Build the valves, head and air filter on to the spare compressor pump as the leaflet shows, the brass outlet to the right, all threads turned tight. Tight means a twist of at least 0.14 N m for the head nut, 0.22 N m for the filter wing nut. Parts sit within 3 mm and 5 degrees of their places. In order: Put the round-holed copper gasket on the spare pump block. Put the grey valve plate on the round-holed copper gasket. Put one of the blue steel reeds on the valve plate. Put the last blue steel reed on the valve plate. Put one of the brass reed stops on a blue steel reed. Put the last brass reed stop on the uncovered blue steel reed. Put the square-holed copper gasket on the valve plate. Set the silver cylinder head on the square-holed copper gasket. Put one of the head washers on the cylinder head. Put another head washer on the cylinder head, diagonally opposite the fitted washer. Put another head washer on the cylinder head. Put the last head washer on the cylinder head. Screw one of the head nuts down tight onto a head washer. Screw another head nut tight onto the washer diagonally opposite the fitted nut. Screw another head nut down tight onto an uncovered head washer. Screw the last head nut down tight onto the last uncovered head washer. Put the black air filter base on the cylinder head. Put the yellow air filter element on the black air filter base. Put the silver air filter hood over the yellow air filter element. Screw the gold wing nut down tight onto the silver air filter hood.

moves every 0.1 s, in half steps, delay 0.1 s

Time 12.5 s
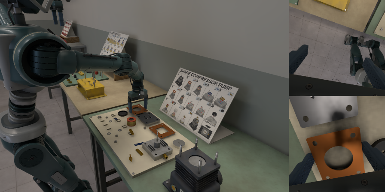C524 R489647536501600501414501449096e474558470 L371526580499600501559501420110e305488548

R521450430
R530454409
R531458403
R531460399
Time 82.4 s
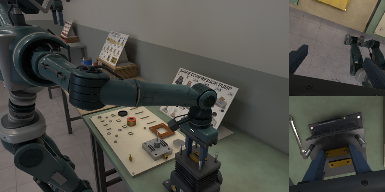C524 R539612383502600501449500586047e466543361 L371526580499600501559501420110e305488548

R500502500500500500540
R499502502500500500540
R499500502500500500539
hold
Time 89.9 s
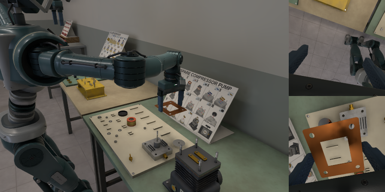C524 R528602454501600501414502449096e488541389 L371526580499600501559501420110e305488548

R520476393
R521478391
R522482390
R521484391
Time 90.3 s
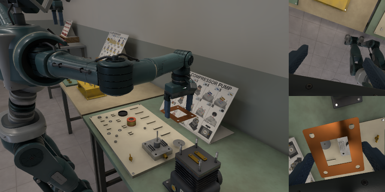C524 R533596429501600501414501449096e480541376 L371526580499600501559501420110e305488548

R521490389
R521494389
R521498389
R521500391
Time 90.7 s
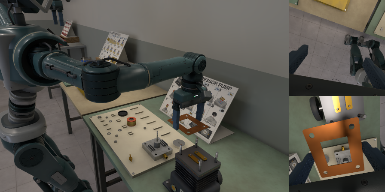C524 R537595406501600500414501449096e473541367 L371526580499600501559501420110e305488548

R520508398
R517518412
R508528446
R502534479500500500500
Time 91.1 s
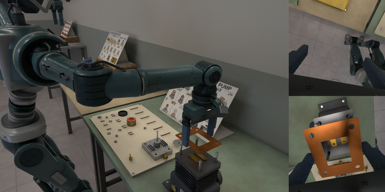C524 R541597386501600500414501449096e469542363 L371526580499600501559501420110e305488548

R502522496
R500508500
hold
hold
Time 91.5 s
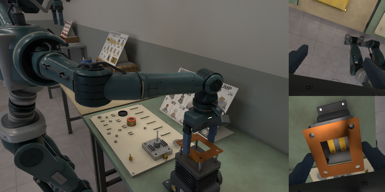C524 R541601385501600501414501449096e468542363 L371526580499600501559501420110e305488548

R500506500
R500514500
R500520500
R500526500
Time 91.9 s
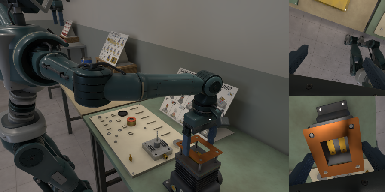C524 R541603384501600500414501449096e468542363 L371526580499600501559501420110e305488548

R500534500
R500538500
R500530500
R500520500
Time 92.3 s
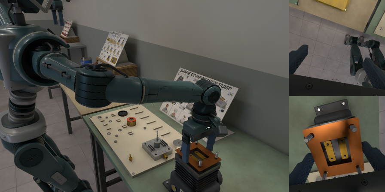C524 R542610385501600500414501449096e469543363 L371526580499600501559501420110e305488548

R500510500
hold
hold
R500500500500500500508
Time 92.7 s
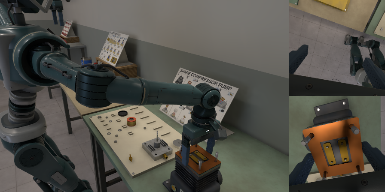C524 R542612385501600500414501449096e469543364 L371526580499600501559501420110e305488548

hold
hold
hold
R500488500
R500466500
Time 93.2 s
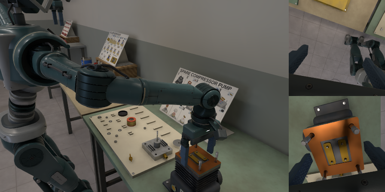C524 R542612385501600501414501449104e469543364 L371526580499600501559501420110e305488548

R495440509500502500500
R491418522500504500500
R479424548500510500500
R464454576499516502500
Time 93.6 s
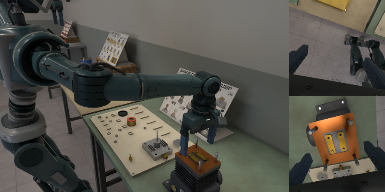C524 R541601387501600501413501450104e468542362 L371526580499600501559501420110e305488548

R454490596499520502500
R451516601499522502500
R451538596500522500500
R453554593502522501500
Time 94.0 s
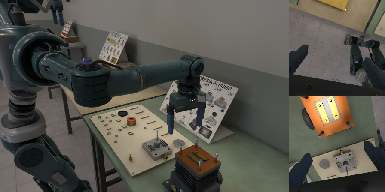C524 R532596404501600500407501462104e468542363 L371526580499600501559501420110e305488548

R455564589502522501500
R459566587501522503500e528502528 Le502500501
R460568585499522502500e535502537
R460566585500522500500e536504539
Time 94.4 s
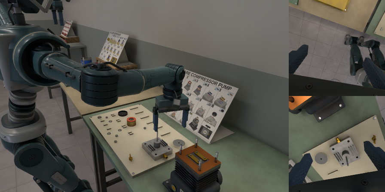C524 R524607421501600500403501475104e472543367 L371526580499600501559501420110e305488548

R458568580500522500500
R462566575500520500500
R472560557500518500500
R486550531500512500500
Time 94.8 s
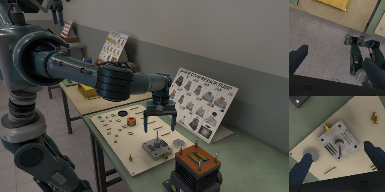C524 R514623440500600499400500492104e480545376 L371526580499600501559501420110e305488548

R494534511503508499500
R499516502
R500504500
hold
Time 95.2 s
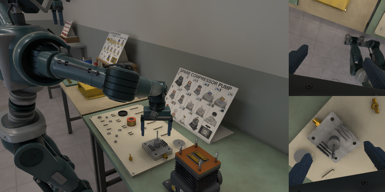C524 R512630444500600500400500499104e482548380 L371526580499600501559501420110e305488548

hold
R501504498500500500460
R503508499500500500460
R504512500500500500460
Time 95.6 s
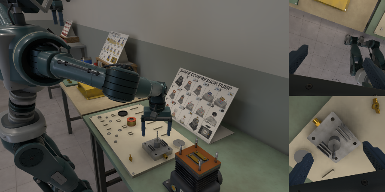C524 R512631444500600501400500499095e482548380 L371526580499600501559501420110e305488548

R504510500500500500460
R503510499500500500461
R503512499501500498500
R504518500
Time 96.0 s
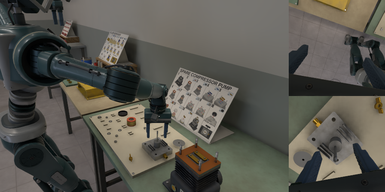C524 R513633444500600501400500499059e483548380 L371526580499600501559501420110e305488548

R504524500
R503532499
R500536500
R500530500
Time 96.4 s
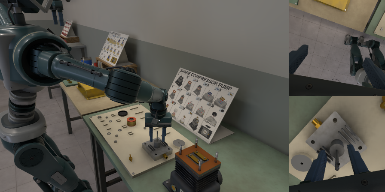C524 R514639444501600501400501499042e483550382 L371526580499600501559501420110e305488548

R502520501
R500510500
hold
hold
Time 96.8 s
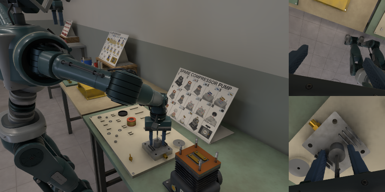C524 R514643444501600501400501499042e484552383 L371526580499600501559501420110e305488548

hold
R500500500500500500460
R500500500500500500460
R500500500500500500460
hold
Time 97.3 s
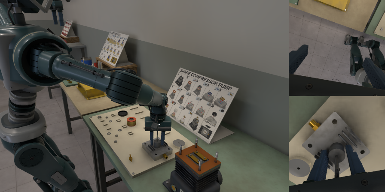C524 R514643444501600501400501499031e484552383 L371526580499600501559501420110e305488548

hold
hold
R500488500
R500466500
R501434503
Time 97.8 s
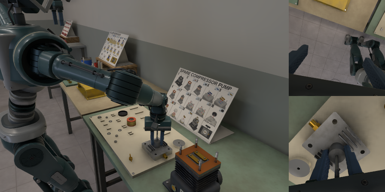C524 R513642444500600501400500499029e484552383 L371526580499600501559501420110e305488548

R499402502
R501384498e485466472
R505380491e484464471
R509386480
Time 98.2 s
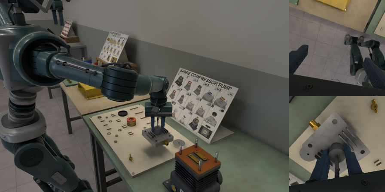C524 R514625444501600501400501499029e482546378 L371526580499600501559501420110e305488548

R516390465
R524398450
R532408435
R537422422
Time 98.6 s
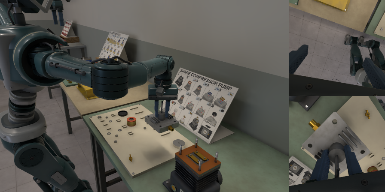C524 R517600435501600501400501499029e477542372 L371526580499600501559501420110e305488548

R541432413
R544440408500500500500
R545446406
R546452404
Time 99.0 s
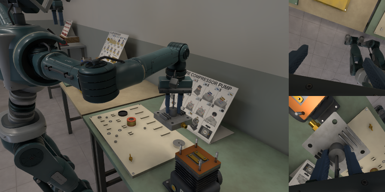C524 R526587417500600501400501499029e471541365 L371526580499600501559501420110e305488548

R547462403
R546476400
R546492400
R539512414
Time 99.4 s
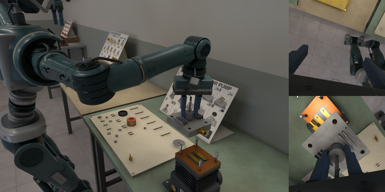C524 R536581396500600501400500499029e469541363 L371526580499600501559501420110e305488548

R528536438
R517548464
R507546486
R502530496
